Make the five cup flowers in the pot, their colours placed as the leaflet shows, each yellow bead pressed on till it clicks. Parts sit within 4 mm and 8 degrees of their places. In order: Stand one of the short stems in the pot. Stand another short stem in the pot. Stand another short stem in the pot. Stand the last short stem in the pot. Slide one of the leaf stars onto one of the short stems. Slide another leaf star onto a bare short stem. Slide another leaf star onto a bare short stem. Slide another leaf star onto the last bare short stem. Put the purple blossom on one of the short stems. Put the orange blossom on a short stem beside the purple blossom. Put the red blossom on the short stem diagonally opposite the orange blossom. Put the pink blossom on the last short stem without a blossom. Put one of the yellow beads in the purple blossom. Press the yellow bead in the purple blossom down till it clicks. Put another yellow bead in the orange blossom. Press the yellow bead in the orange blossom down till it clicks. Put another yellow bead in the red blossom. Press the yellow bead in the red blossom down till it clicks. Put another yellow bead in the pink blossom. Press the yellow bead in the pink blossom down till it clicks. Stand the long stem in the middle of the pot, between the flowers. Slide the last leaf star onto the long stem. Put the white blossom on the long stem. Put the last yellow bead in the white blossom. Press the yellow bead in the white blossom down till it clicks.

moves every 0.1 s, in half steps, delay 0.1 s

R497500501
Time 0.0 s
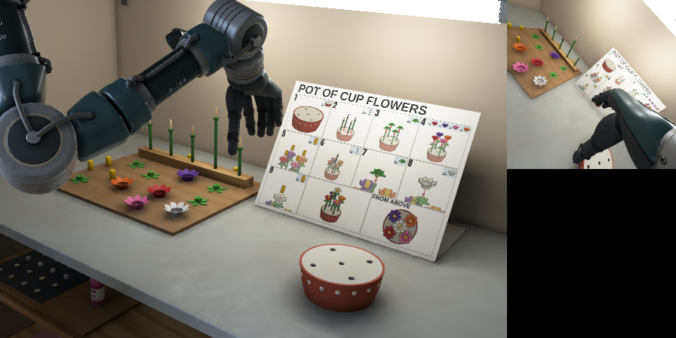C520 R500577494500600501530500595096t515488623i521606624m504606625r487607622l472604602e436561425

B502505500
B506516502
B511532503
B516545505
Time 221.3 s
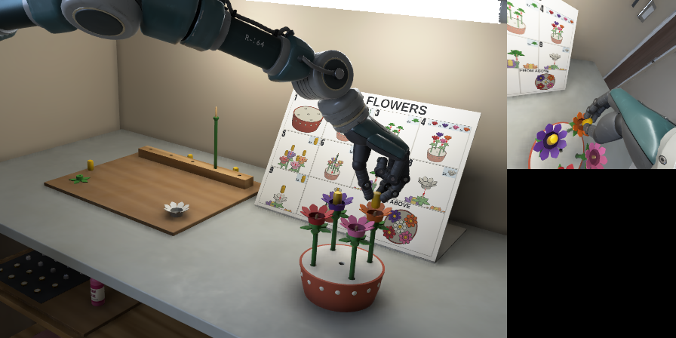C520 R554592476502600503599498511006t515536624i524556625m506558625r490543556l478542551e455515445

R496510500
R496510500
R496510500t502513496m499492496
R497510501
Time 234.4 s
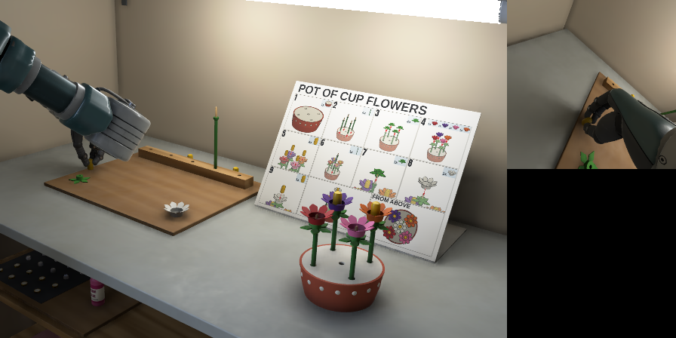C520 R401628605500600499557500582006t515537624i524559625m506556625r491540559l479539553e439582519

R530460481500506500500
R557456468500512500500
R578460452502516501500t501511496i498492497m500496498r500501499l500501499
R585466444500518500500e553464438
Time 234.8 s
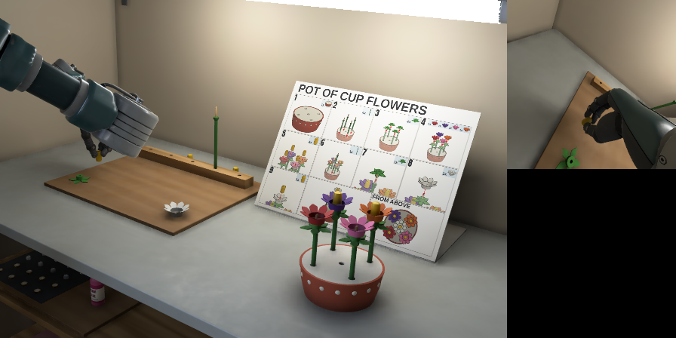C520 R409620601500600500562500579006t515537624i524560625m506556625r490540557l479540552e444579516

R589472439501522498500t501512496r500501499l500501499e550460435
R586474440501524498500r500502499e544460433
R584478435501526498500e538460431
R584478433499528497500
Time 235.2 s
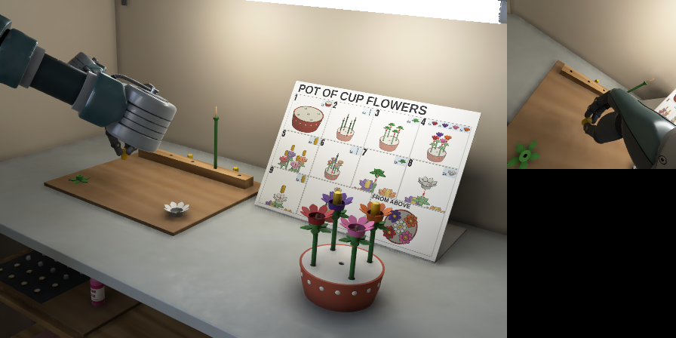C520 R430615586501600501575499566006t515537624i523559625m506556625r490542556l478541551e456569498

R583476431498530499500
R581476430500532500500
R580478427501532498500
R578478427501532498500
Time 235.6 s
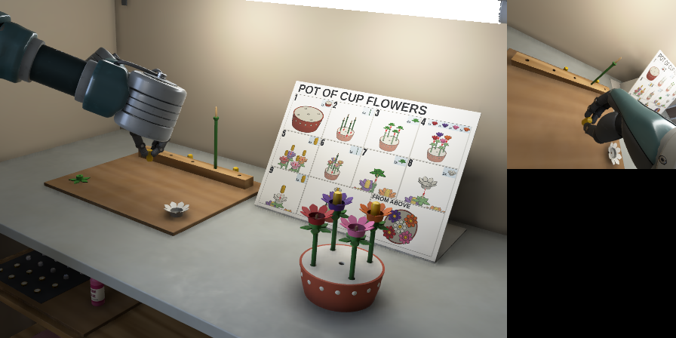C520 R448610572501600501588499548006t515537624i523559625m506556625r490543556l478541551e461559484

R576478426501534498500
R576478426501536498500
R575478423499536497500
R573478423499536497500
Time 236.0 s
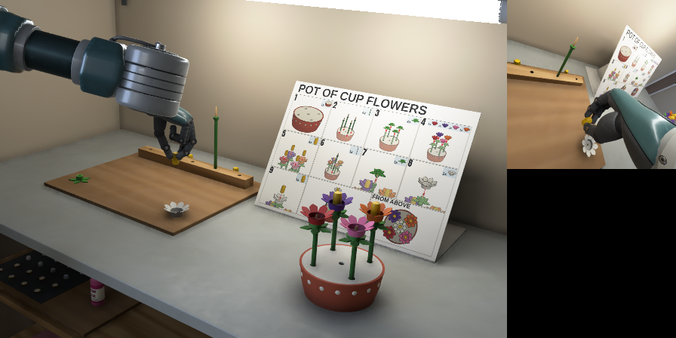C520 R463606558502600501596498527006t515537624i523559625m506556625r490543556l478541551e464549474

R573476423501536498500
R574476421501536498500
R573476418500536500500
R570478419500536500500
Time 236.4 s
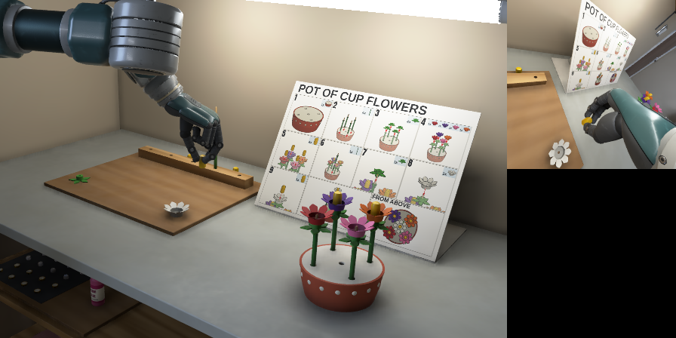C520 R481602540503600501600497498006t515537624i523559625m506556625r490543556l478541551e463527461

R570478419501536498500e483434466
R569478417499534497500e481444465
R569476417501534498500e479446469
R567476416501534498500
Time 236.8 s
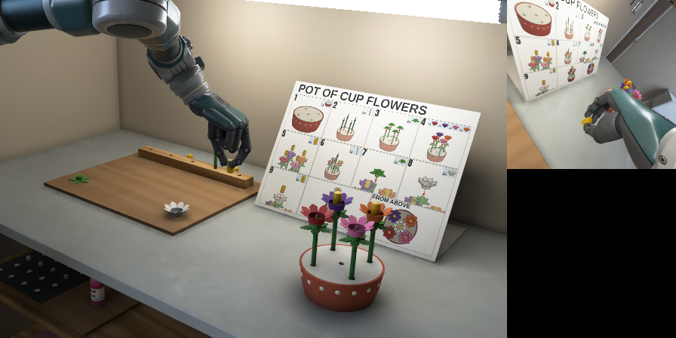C520 R496597523504600500596497473006t515537624i523559625m506556625r490543556l478541551e459514454

R565476415501532498500
R564478413500530500500
R562478412500530500500
R560478411499530497500
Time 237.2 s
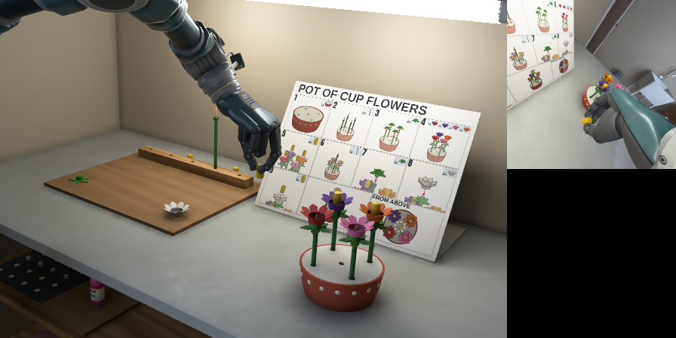C520 R508593507504600500589497455006t515537624i523559625m506556625r490543556l478541551e456507451

R557478408499528497500
R556480408500524500500
R553484409501522498500
R550488412501520498500
